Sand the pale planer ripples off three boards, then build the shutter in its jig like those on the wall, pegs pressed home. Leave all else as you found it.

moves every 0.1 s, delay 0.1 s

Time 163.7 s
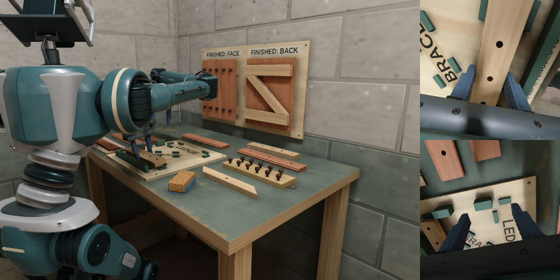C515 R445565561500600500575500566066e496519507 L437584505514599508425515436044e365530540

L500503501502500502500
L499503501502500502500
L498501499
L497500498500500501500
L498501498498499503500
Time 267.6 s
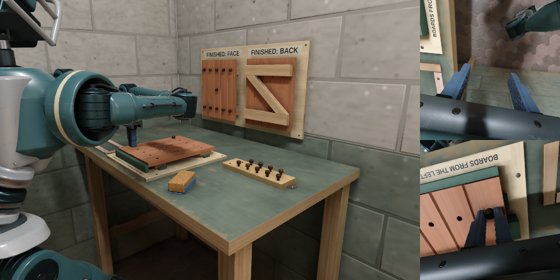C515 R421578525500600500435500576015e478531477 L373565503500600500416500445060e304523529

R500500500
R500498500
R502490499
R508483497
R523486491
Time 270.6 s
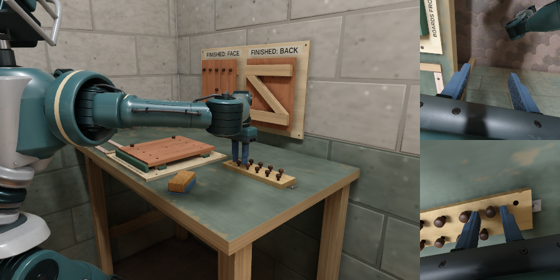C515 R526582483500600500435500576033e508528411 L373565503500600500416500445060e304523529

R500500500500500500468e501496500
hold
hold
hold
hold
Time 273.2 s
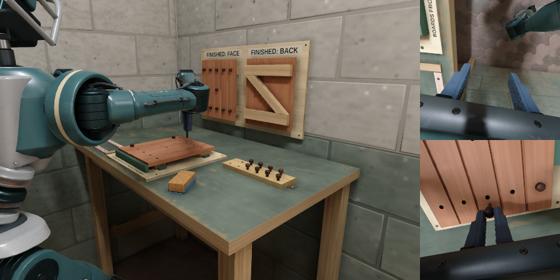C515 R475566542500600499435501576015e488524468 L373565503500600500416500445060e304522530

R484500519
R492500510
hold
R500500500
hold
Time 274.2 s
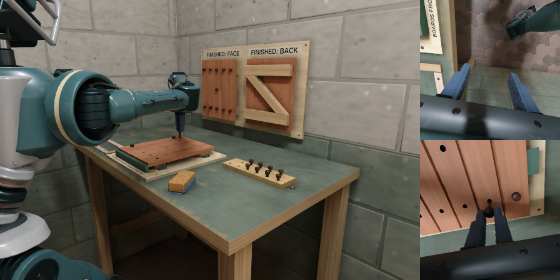C515 R468569548500600500435500576015e481525476 L373565503500600500416500445060e304522530

R500506500
R501505500
R501505500
R500506500
R500509500
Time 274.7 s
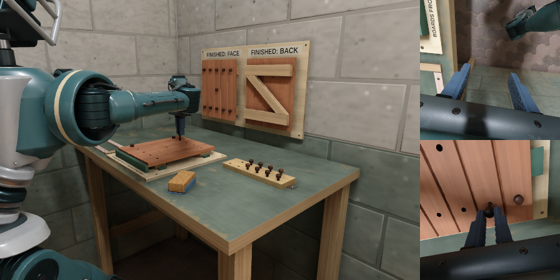C515 R468572548500600500435500576015e481526475 L373565503500600500416500445060e304522529

R500511500
R500511500
R500513500
R500514500
R500516500
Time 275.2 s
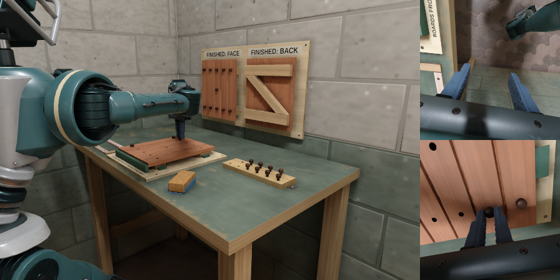C515 R468577548500600500435500576015e481528475 L373564502500600500416500445060e304522529

R500517499
R500514499
R500510499
R500505499
R500504499
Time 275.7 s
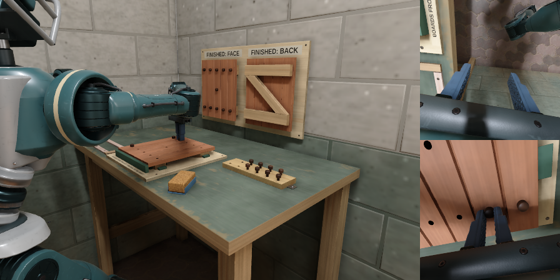C515 R468578548500600501435500576015e481529475 L373565503500600500416500445060e304523529

hold
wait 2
R500503499499500500518
R500502499
R500501499
R499497500
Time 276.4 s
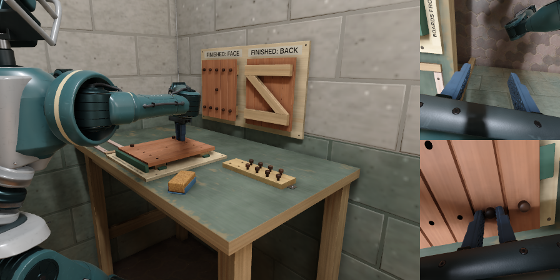C515 R468578548500600500435500576030e481529475 L373565503500600500416500445060e304522529

R502490498
R507483494
R520486482
R532494471
R539499465
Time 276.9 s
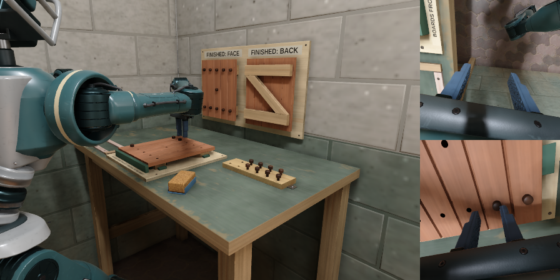C515 R472573544500600500435500576033e485527472 L373565503500600500416500445060e304522529

R540500463
R540500463
R541500463
R541500463
R540500462500500500500
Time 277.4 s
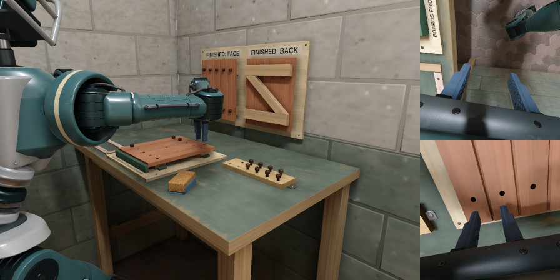C515 R496573523500600500435500576033e501528447 L373565503500600500416500445060e304522529

R540500463
R540500463
R540501463
R540500463
R540500463
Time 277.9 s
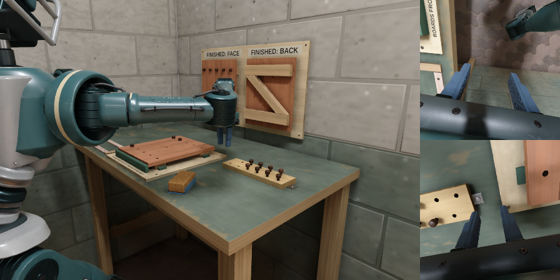C515 R515573505500600500435500576033e506527432 L373565503500600500416500445060e304522529

R539501464
R536509467
R529517473
R517522484
R506521494
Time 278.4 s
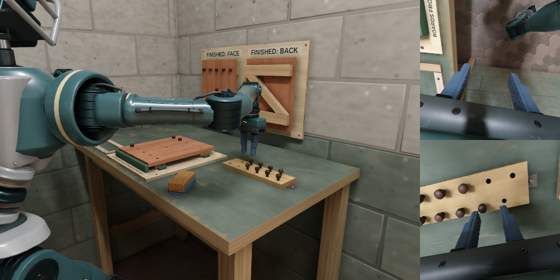C515 R536578486500600500435500576033e508528417 L373565503500600500416500445060e304522529

R500513500
hold
hold
hold
hold
R500500500500500500468
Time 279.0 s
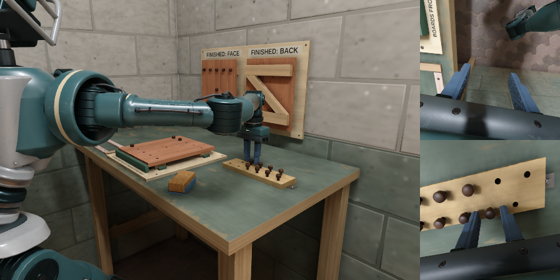C515 R536582486500600500435500576033e508529417 L373565503500600500416500445060e304522529

hold
hold
hold
hold
hold
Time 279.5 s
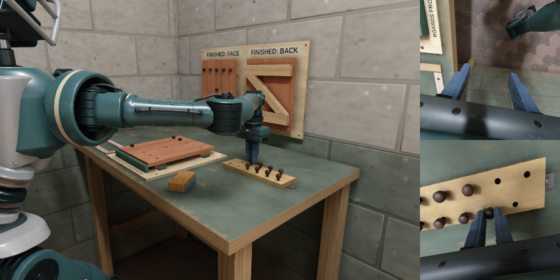C515 R536582486500600500435500576015e508529417 L373565503500600500416500445060e304522529

R500498500
R500490500
R499479501
R493467502
R485462505
R471471509
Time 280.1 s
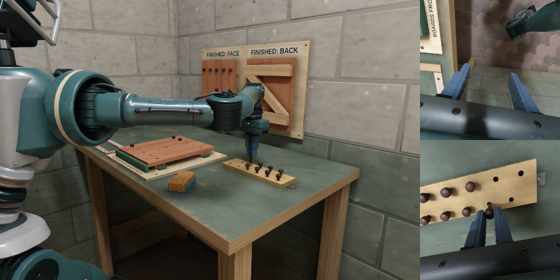C515 R534572486500600500435500576015e508526418 L373565503500600500416500445060e304522529

R457485513
R451495515e501497504
R449498515
R449500515
R449501516
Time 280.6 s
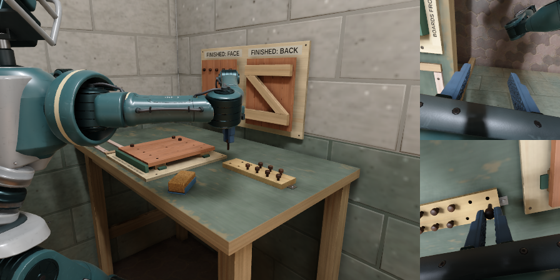C515 R513565493501600500435501576015e508525420 L373565503500600500416500445060e304522529

R449500516
R449500516
R449500515
R449500515e496497527
R449500515
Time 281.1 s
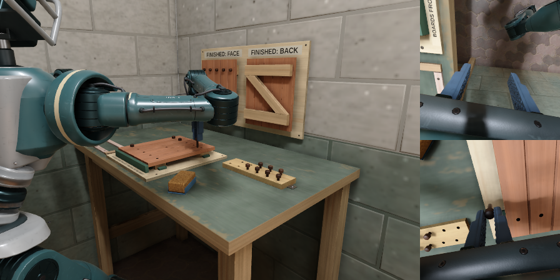C515 R483566501501600500435501576015e506526434 L373565503500600500416500445060e304523530

R448500516
R448500516
R449500515
R449500515
R450500515
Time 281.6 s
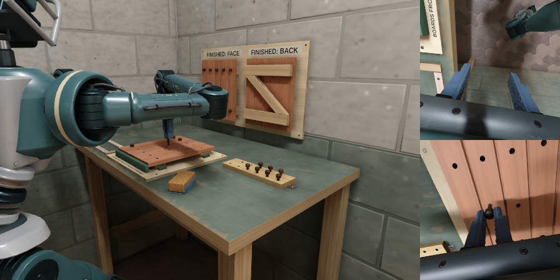C515 R455566509501600499435501576015e498526454 L373565503500600500416500445060e304523530

R451500515
R454500514
R465500510
R476500507
R488500503
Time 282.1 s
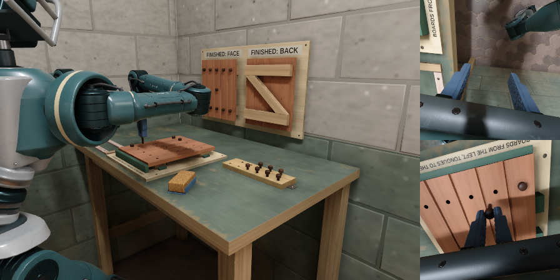C515 R433566515501600499435501576015e488526468 L373565503500600500416500445060e304523530

R496500501
hold
hold
R498506498500500501500
R497511497
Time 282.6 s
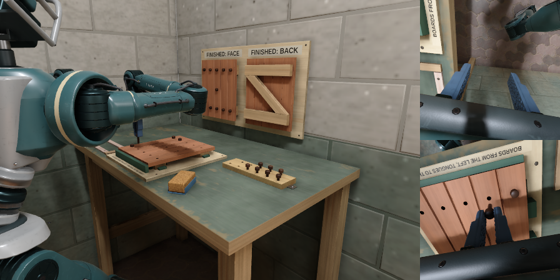C515 R430566516500600500435500576015e486525470 L373565503500600500416500445060e304523529

R498511497
R500508499
R500506500
R500505500
R500505500
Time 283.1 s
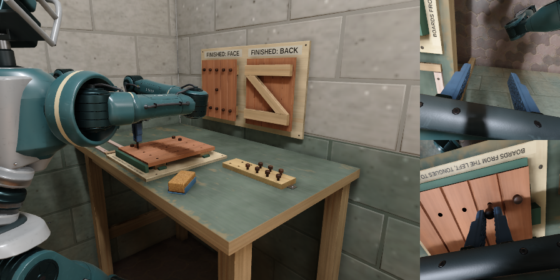C515 R429571515500600500435500576015e487528470 L373565503500600500416500445060e304523530

R500506500
R500509500
R500511500
R500511500
R500513500
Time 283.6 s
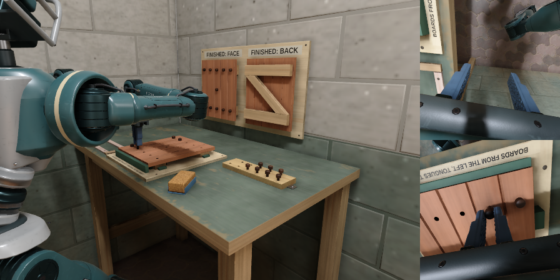C515 R429575515500600500435500576015e487530469 L373564503500600500416500445060e304523529

R500514500
R500515500
R501516500
R501513500
R501507500
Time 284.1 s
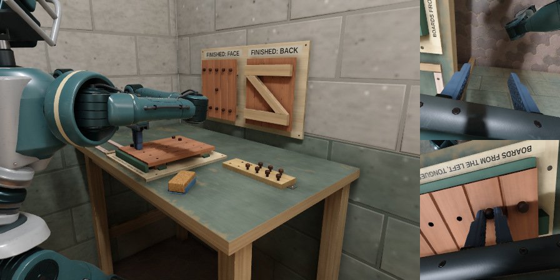C515 R429579515499600500435499576015e487532469 L373564502500600500416500445060e304523530

R500503500
R500502500
R500501500
hold
hold
R500501500500500500518
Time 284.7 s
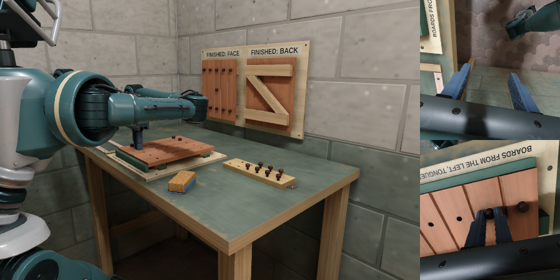C515 R429579515500600500435500576015e487532469 L373565503500600500416500445060e304523530

R500500500
hold
R501498499
R503490499
R507483497
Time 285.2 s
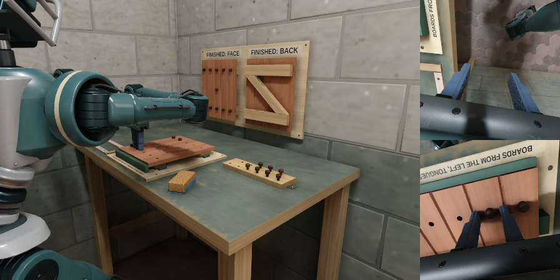C515 R430577515499600500435500576033e487531469 L373565503500600500416500445060e304523529

R521486492e514490484
R537493486
R547498482
R548499480
R548500480
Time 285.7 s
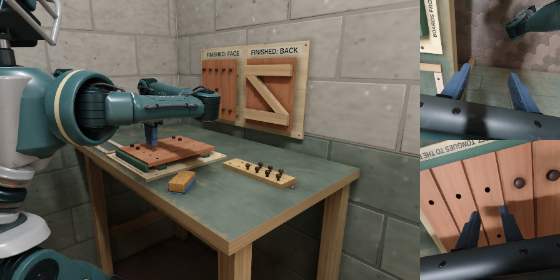C515 R449573508499600500435499576033e499529453 L373565503500600500416500445060e304522529

R549500480
R549500481500500499500
R549500481
R549501480
R549500480
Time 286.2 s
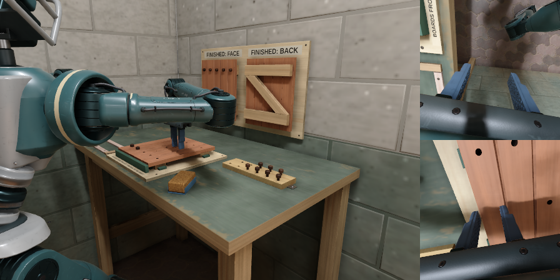C515 R475573497500600500435499576033e507528430 L373565503500600500416500445060e304522529

R549500480
R548500481
R549500481
R549500480
R548500480
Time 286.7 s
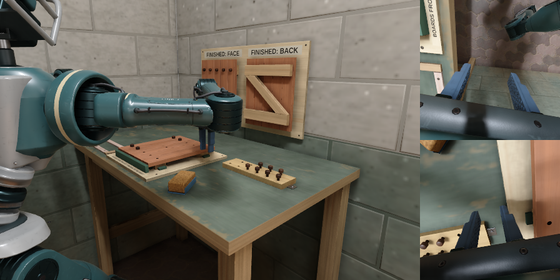C515 R502573487500600500435499576033e508527413 L373565503500600500416500445060e304522529

R548500480
R548500481
R547502481
R542510483
R534518486
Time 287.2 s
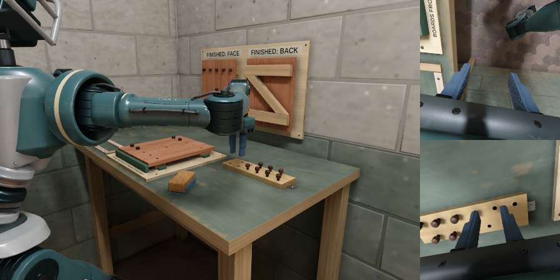C515 R527574477499600501435499576033e507526406 L373565503500600500416500445060e304522529

R519522492
R506520497
R500512500
hold
hold
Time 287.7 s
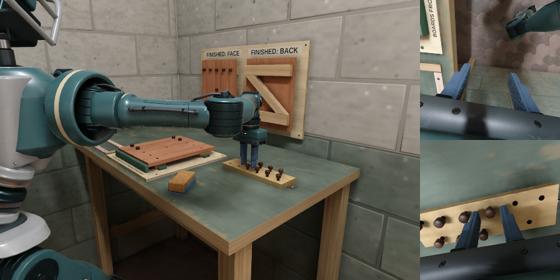C515 R532582475500600500435500576033e507527405 L373565503500600500416500445060e304522529

hold
hold
hold
R499500501
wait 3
R500500500500500500468
hold
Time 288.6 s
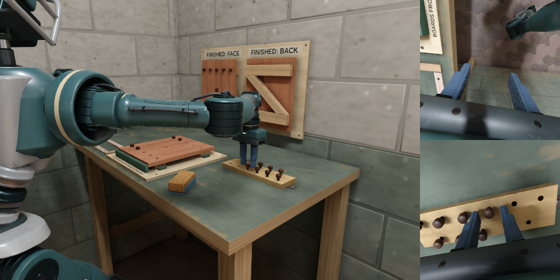C515 R532582476500600500435500576033e507527405 L373565503500600500416500445060e304522529

hold
hold
hold
hold
R500495500
R500486500
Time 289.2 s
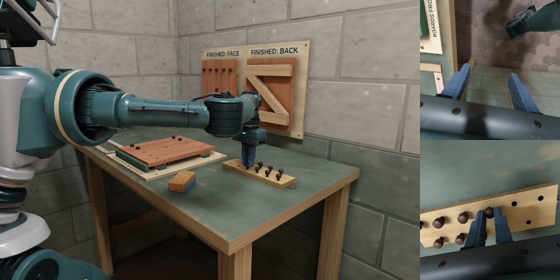C515 R532582475500600500435500576015e507527405 L373565503500600500416500445060e304522529

R498474503
R494464507
R486465517
R476476528
R469489536499500500500
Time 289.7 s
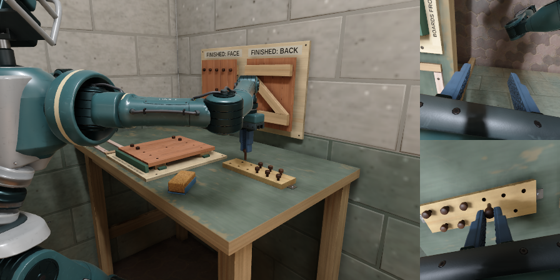C515 R527567481500600501435500576015e508526411 L373565503500600500416500445060e304522529

R467496540e502496533
R467500540
R467500540
R466501540
R467500540
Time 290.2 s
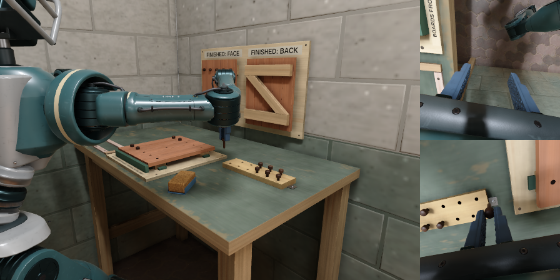C515 R511565499500600500435501576015e507525427 L373565503500600500416500445060e304522529

R466500540
R466501539
R466501539
R467500539e483496540
R467500539e481495538
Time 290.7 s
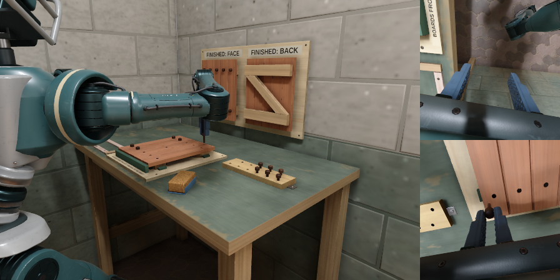C515 R493566521500600500435500576015e501526449 L373565503500600500416500445060e304522529

R469500537
R473500531 L500500500
R481500523
R488500514
hold
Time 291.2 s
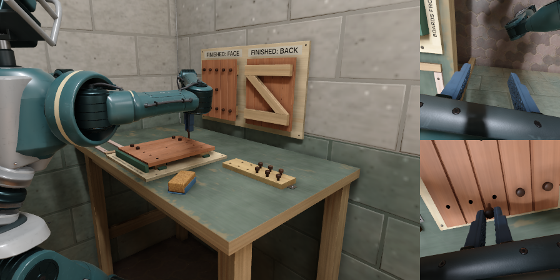C515 R477565539500600500435500576015e489524467 L373565503500600500416500445060e304523530

hold
hold
hold
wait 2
R501500500
hold
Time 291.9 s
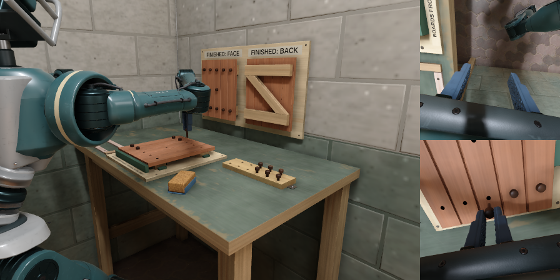C515 R476565540500600500435500576015e489524467 L373565503500600500416500445060e304523529

hold
hold
R498506498
R496511497
R498512498
R499509500
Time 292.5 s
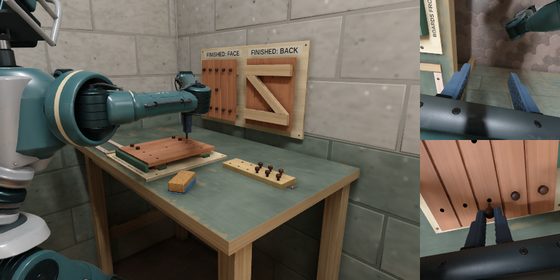C515 R476568539500600500435500576015e490526467 L373565503500600500416500445060e304523529

R499506500
R500505500
R500505500
R500506500
R500508500
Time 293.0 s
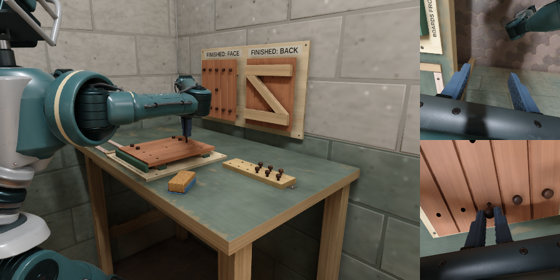C515 R476572539500600500435500576015e490527466 L373565503500600500416500445060e304523529

R500510500
R500512500
R500513500
R500514500
R500516500
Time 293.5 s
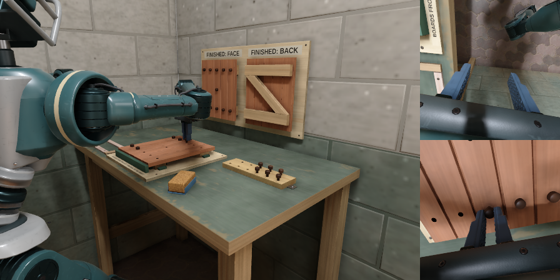C515 R476576539500600500435500576015e490529466 L373565502500600500416500445060e304523529

R500517500
R500514500
R500509500
R500505500
R500504500
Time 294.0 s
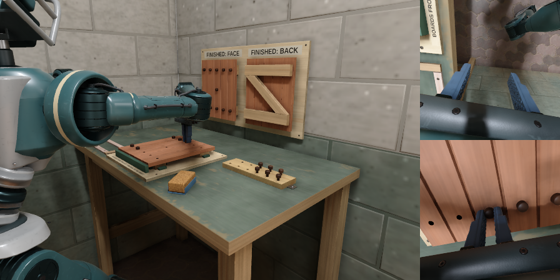C515 R476578539500600500435500576015e490530466 L373565502500600500416500445060e304523529

hold
hold
R500503500500500500518
R500502500
R500500500
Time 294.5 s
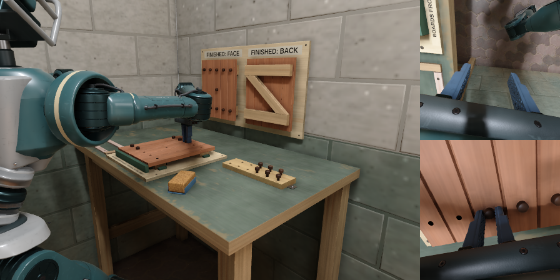C515 R476578539500600500435500576022e490530466 L373565503500600500416500445060e304523529

R500497500
R502489498
R507483494
R520487483
R532494471
